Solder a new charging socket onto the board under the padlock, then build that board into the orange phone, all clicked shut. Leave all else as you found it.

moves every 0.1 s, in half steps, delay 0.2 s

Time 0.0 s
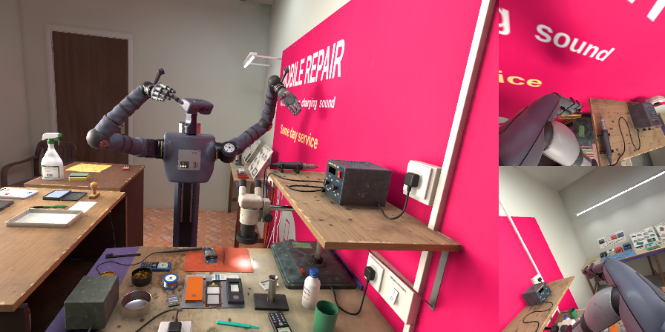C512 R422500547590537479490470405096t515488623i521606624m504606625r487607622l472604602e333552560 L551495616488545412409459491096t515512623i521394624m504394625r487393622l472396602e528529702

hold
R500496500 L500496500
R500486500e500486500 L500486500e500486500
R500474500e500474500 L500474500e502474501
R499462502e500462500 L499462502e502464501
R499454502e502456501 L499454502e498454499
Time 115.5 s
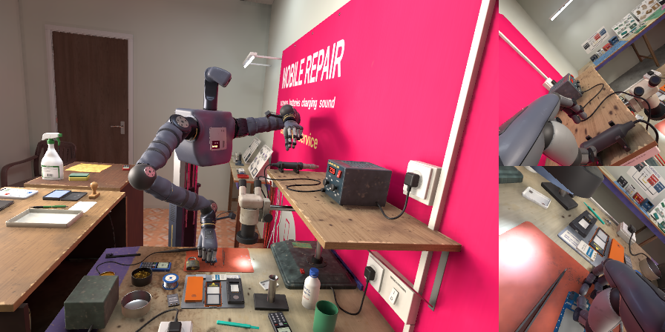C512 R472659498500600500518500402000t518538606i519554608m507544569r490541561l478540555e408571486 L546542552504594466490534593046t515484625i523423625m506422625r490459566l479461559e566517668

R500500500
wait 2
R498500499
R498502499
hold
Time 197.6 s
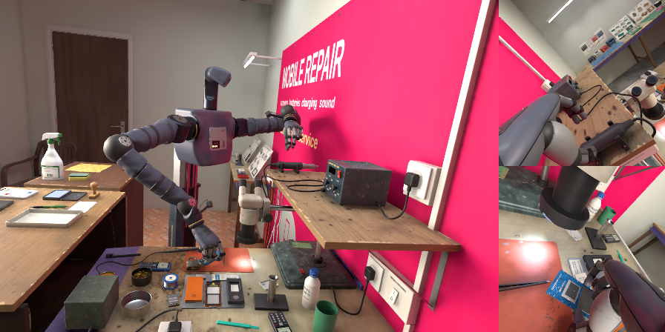C512 R473645483505600508578501437026t517519607i516575608m507545563r490542556l478542551e390547483 L546542552503594466492534594046t515484624i524423626m506423625r490460566l479461559e567521667

R492498468500536500500
R492498468499536502500e510498495
R492498468499536502500
R492498468500536500500
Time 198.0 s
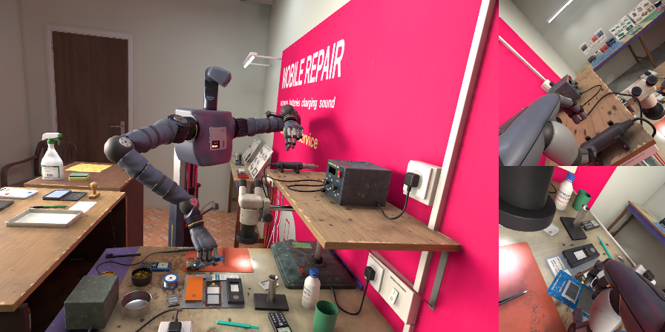C512 R472645476507600506558501418026t517519607i516575608m507545563r490542556l478542551e391547483 L546542552503594466492534594046t515484624i524423626m506423625r490460566l479461559e567521667

R491500470500536500500
R491500470500536500500
R493498470500536500500
R493498472499536502500
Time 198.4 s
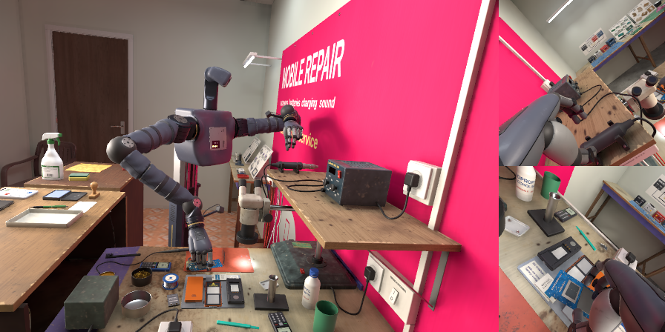C512 R470644469508600505533502406026t517519607i516575608m507545563r490542556l478542551e393548482 L546542552503594466492534594046t515484624i524423626m506423625r490460566l479461559e567521667

R493498472499536502500t499509497i502489496r500501500
R493500472500536500500
R492500474500536500500
R494498475500536500500e523500493
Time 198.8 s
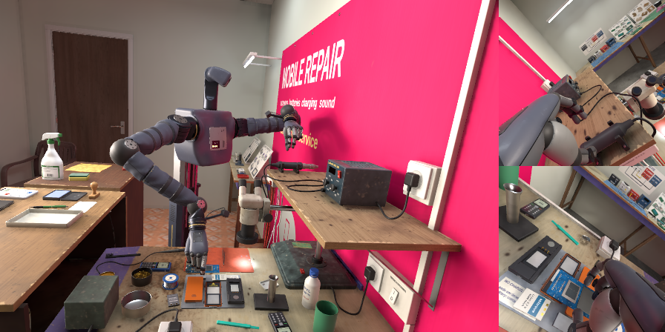C512 R468644462509600502506502400026t516519607i517575608m507545563r490543556l478542551e396550481 L546542552503594466492534594046t515484624i524423626m506423625r490460566l479461559e567521667

R496498475500536500500
R498498476500536500500
R496500480500536500500
R497498478500538500500
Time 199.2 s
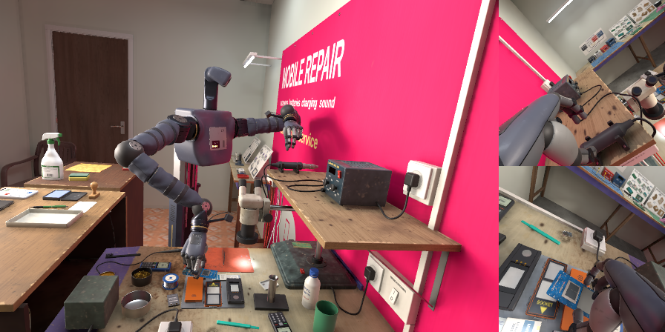C512 R467644457510600500479502402026t516519607i517575608m507545563r490543556l478542551e401551480 L546542552503594466492534594046t515484624i524423626m506423625r490460566l479461559e567521667

R498500480500536500500
R502500482500536500500
R503500484500536500500
R505500485500536500500
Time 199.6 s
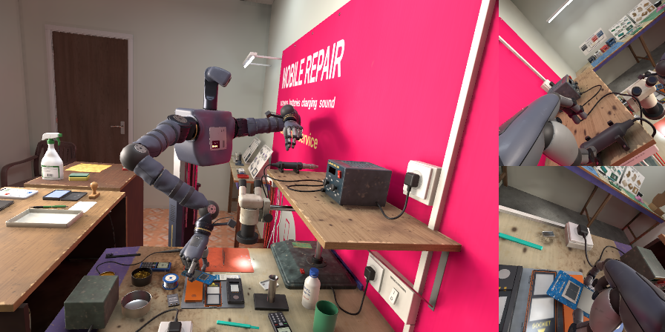C512 R467644452510599497453502412026t516519607i517575608m507545563r490543556l478542551e406553480 L546542552503594466492534594046t515484624i524423626m506423625r490460566l479461559e567521667

R504502487500536500500
R508502490500536500500
R510502491502536501500e536508500
R513504494502536501500e542508500
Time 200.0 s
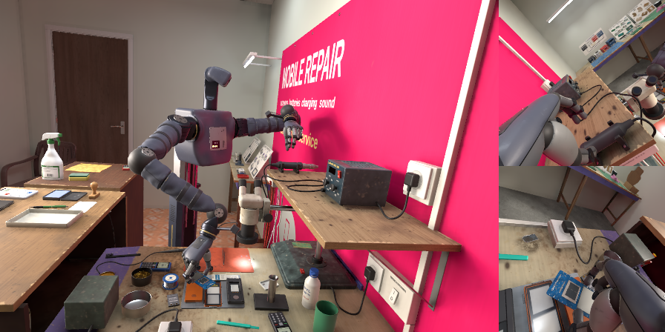C512 R468644449509599495431503428026t516519607i517575608m507545563r490543556l478542551e413556480 L546542552503594466492534594046t515484624i524423626m506423625r490460566l479461559e567521667

R514504496500536500500
R517506499500536500500
R519510500499536502500
R522512503499536502500
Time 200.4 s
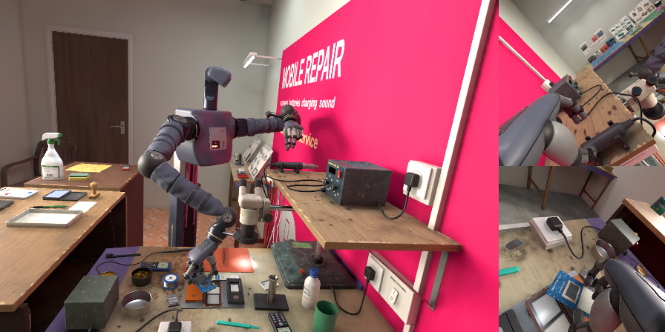C512 R471645448508600494414503450026t516519607i517575608m507545563r490543556l478542551e421559480 L546542552503594466492534594046t515484624i524423626m506423625r490460566l479461559e567521667

R525514506501536503500
R527516509501536503500
R527518513499532504500
R521514511499524504500
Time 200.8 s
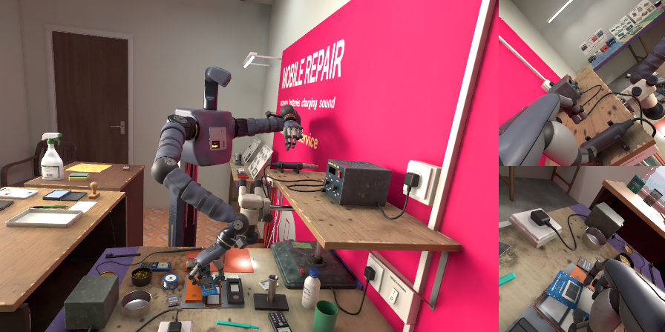C512 R476649449504600492403502475026t516519607i517575608m507545563r490543556l478542551e433564483 L546542552503594466492534594046t515484624i524423626m506423625r490460566l479461559e567521667

R516510510499518502500
hold
R501502503
hold
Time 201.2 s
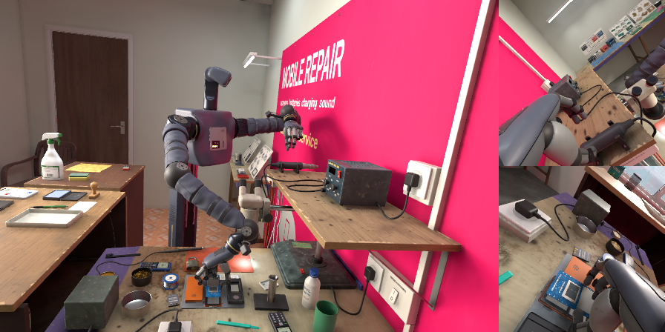C512 R480651451501600492401500489026t516519607i517575608m507545563r490543556l478542551e440567486 L546542552503594466492534594046t515484624i524423626m506423625r490460566l479461559e567521667

hold
R503510499500502500500
R504520499
R502522501499502502500
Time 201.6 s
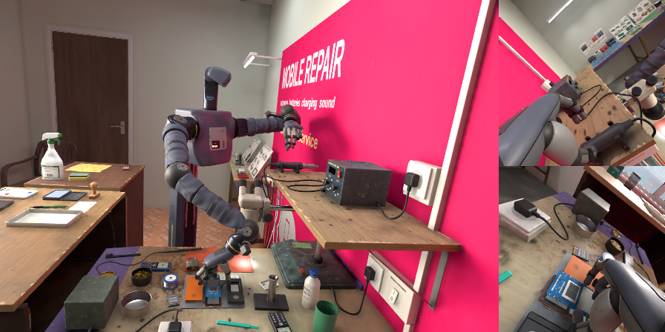C512 R480652451501600492401500489026t516519607i517575608m507545563r490543556l478542551e441568487 L546542552503594466493534594046t515484624i524423626m506423625r490460566l479461559e567521667

R500516500t500507498i501492497
R500508500t500502499i500497499
Rt500499500i500501500
Rt499498501i500502500
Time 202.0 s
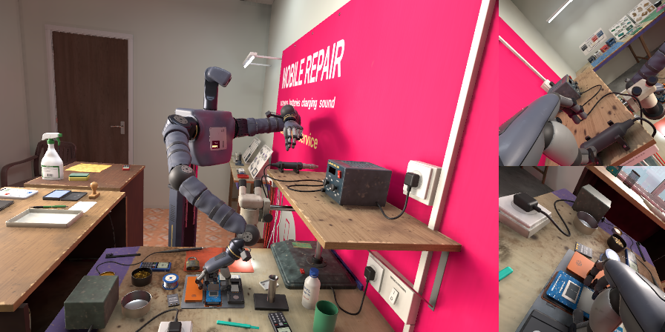C512 R480655451500600491400499490026t516519607i517575608m507545563r490543556l478542551e443570488 L546542552503594466492534594046t515484624i524423626m506423625r490460566l479461559e567521667

Rt500498501
Ri500502500
Rt500499500
hold
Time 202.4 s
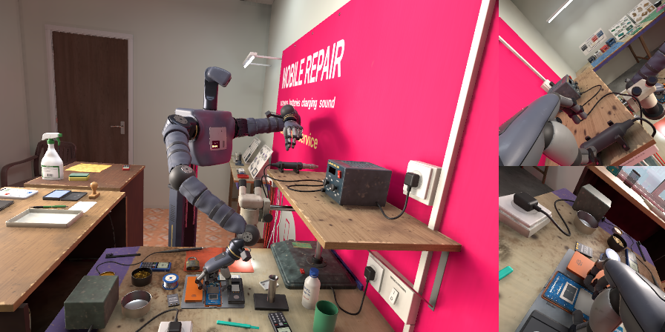C512 R480655451500600491400499490029t516517608i517577608m507545563r490543556l478542551e443570488 L546542552503594466492534594046t515484624i524423626m506423625r490460566l479461559e567521667

hold
R500482500
R499466502e486476485
R500462500m500499504r500499502l500499501
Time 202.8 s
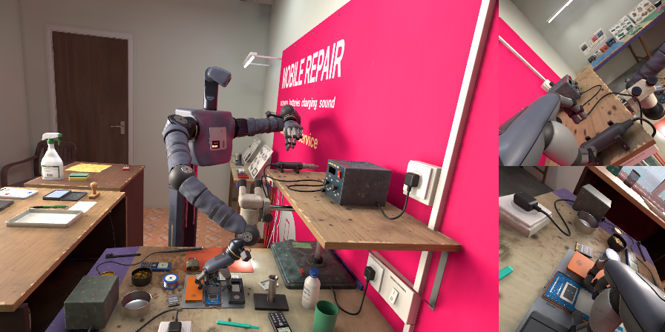C512 R480654451500600491400499490030t516516608i517577608m507545563r490543556l478542551e443569488 L546542552503594466492534594046t515484624i524423626m506423625r490460566l479461559e567521667

R498468499t500500499m500498507r500500504l501498505
R500482500m500498508r500499504l500499504
Ri499500499m500500506r500497505l500499503
Rm500501505r500497504l500500502
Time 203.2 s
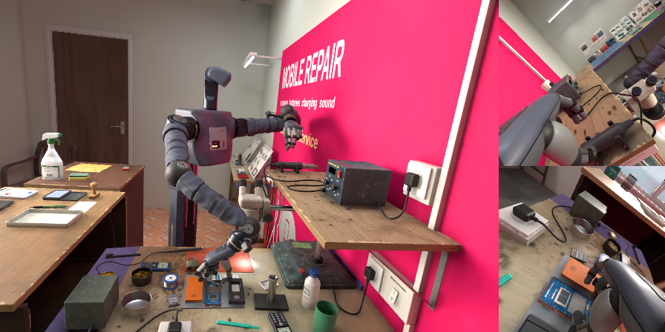C512 R480648451500600491400499490029t516516607i517577608m507543569r490543560l478540554e440565485 L546542552503594466492534594046t515484624i524423626m506423625r490460566l479461559e567521667

Rr500499504
Rr500500501l501500502
Rt501498504i499503506
Rt503491512i498512514l500500502
Rt500482516i499522516r500500501l500500502
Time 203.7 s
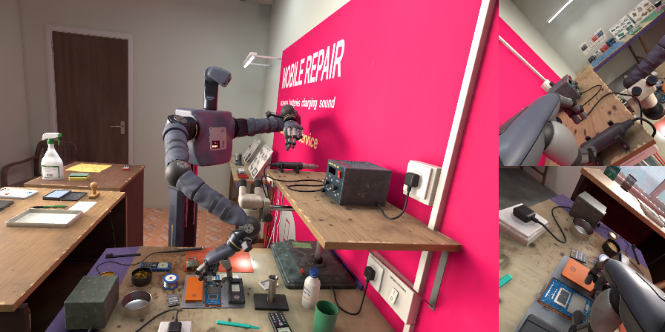C512 R480648451500600491400499490029t516516607i516578607m507544574r490540564l479540557e440565485 L546542552503594466492534594046t515484624i524423626m506423625r490460566l479461559e567521667

Rt497476512i500523509r500500502
Rt499482505
Rt499489500
Ri501501500
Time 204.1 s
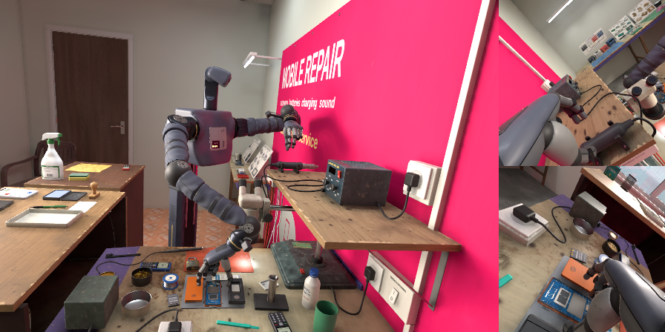C512 R480648451500600491400499490064t515495624i514603624m507544574r490540565l478540559e440565485 L546542552503594466492534594046t515484624i524423626m506423625r490460566l479461559e567521667

hold
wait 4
R499494491501492498500t500507502i500492502
R498488482503482499500t500516502i500482502
R498484476503474499500t500515501
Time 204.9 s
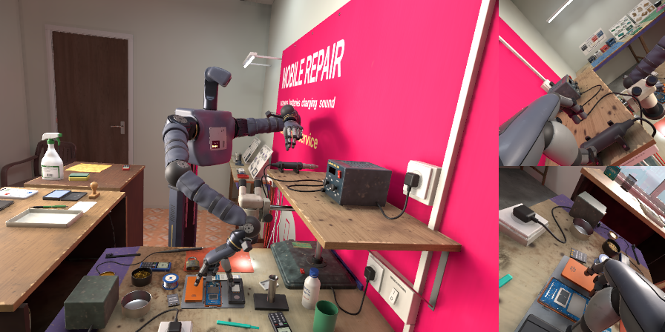C512 R480648451500600491401499490071t515488623i515605624m507544574r490540565l478540559e440565485 L546542552503594466492534594046t515484624i524423626m506423625r490460566l479461559e567521667

R498484474503468499500t500510500i500488500
R498484474502464501500t500507499i500497500
R498486474500464500500t500504500i500498500
R501490479500464500500t499500500
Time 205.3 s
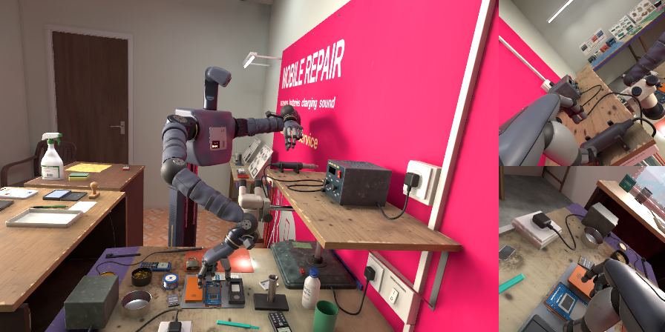C512 R480644446503600494405501469046t516504625i515587626m507544574r490540565l478540559e436562483 L546542552503594466492534594046t515484624i524423626m506423625r490460566l479461559e567521667

R499492483500464500500t500506500i500492500m500500499
R498494487499464502500t500501500i500499500m500500501
R498496489497464501500t500510500i500491500m500500499r500500499e475482492
R501498492497464501500t500499500i500504500m500500501r500500501
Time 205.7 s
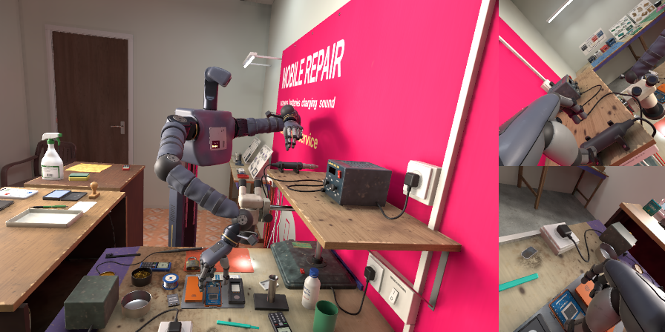C512 R480642441504600495417500444039t515509625i515582626m507544573r490540566l478540559e430559481 L546542552503594466492534594046t515484624i524423626m506423625r490460566l479461559e567521667

R500498494497464501500
R499498496497464503500
R501498496497464503500
R501500498497464503500
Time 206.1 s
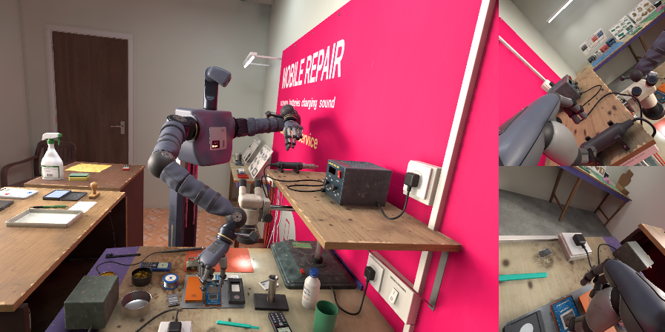C512 R480642440504600494435498424039t515510625i515584626m507544574r490540566l478540559e425556479 L546542552503594466492534594046t515484624i524423626m506423625r490460566l479461559e567521667

R502502501497464503500
R502502501497464503500
R501500503497464503500
R501500503497464503500e478486497
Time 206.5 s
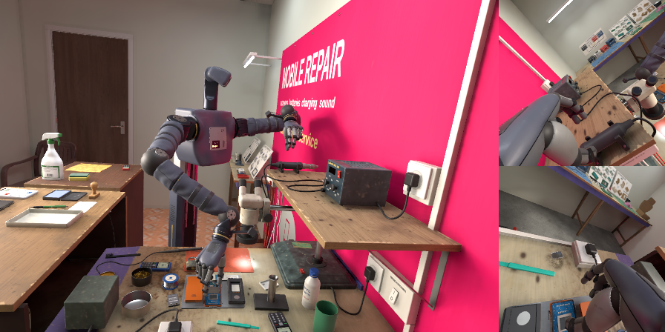C512 R480642439503600493459494409040t515509625i515585626m507544574r490540566l478540559e420555479 L546542552503594466492534594046t515484624i524423626m506423625r490460566l479461559e567521667

R503502503497464503500
R505500504497464503500
R504500506496464505500
R503500505496464505500
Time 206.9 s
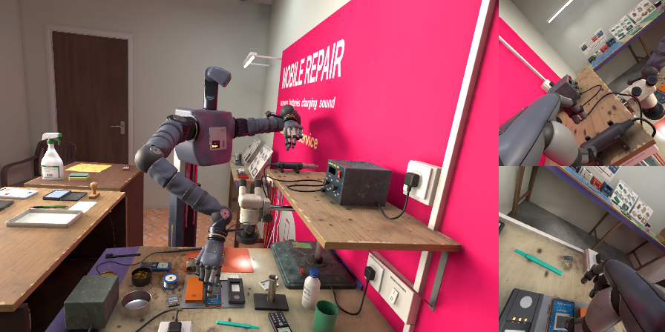C512 R481642440502600491485491402040t515509625i515585626m507544574r490540566l478540559e415553478 L546542552503594466492534594046t515484624i524423626m506423625r490460566l479461559e567521667

R504500506497464503500
R504500506497464503500
R506500506497464503500
R506500506497464503500e485488499
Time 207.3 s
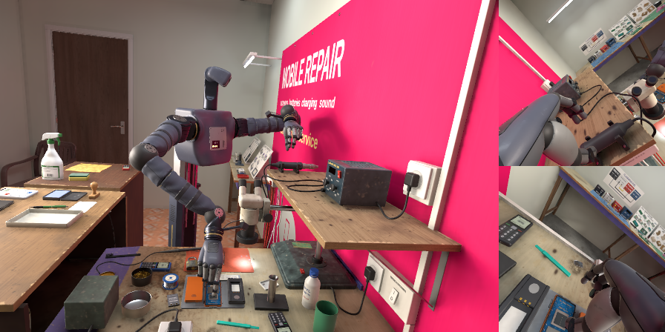C512 R482642441501599489513489401040t515509625i515585626m507544574r490540566l478540559e411552479 L546542552503594466492534594046t515484624i524423626m506423625r490460566l479461559e567521667

R508500507496464505500
R508498507496464505500
R508498507497464503500
R508498507497464503500
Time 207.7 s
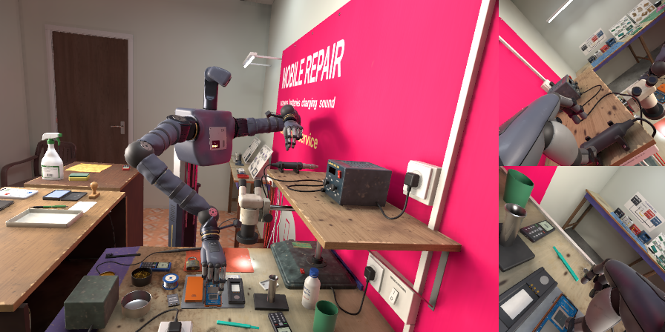C512 R484642442501599486540487409040t515509625i515585626m507544574r490540566l478540559e408549479 L546542552503594466492534594046t515484624i524423626m506423625r490460566l479461559e567521667

R508500509496466505500
R509500510496466505500
R512498508496464505500
R512498508496464505500
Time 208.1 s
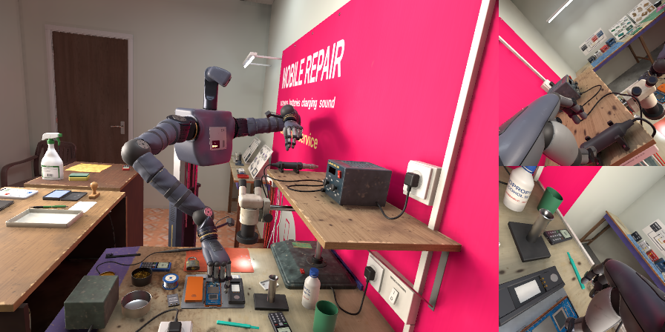C512 R485642444502599484563486423040t515509625i515585626m507544574r490540566l478540559e405548479 L546542552503594466492534594046t515484624i524423626m506423625r490460566l479461559e567521667

R512500508496464505500e503488497
R512500508496464505500e508486496
R513500511496464505500
R514502513496464505500
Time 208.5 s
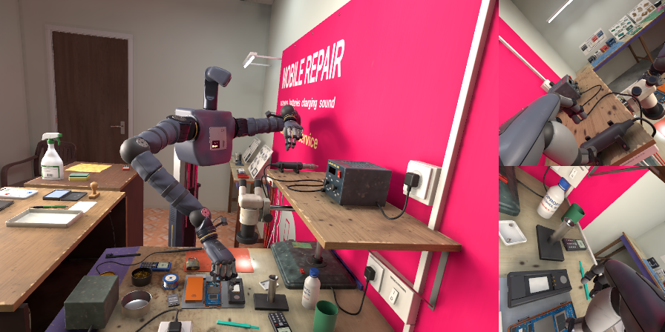C512 R488642446502598481582487444040t515509625i515585626m507544574r490540566l478540559e406546478 L546542552503594466492534594046t515484624i524423626m506423625r490460566l479461559e567521667

R514504513496466507500
R517504512496466507500
R517506512497464508500
R516508514497464508500
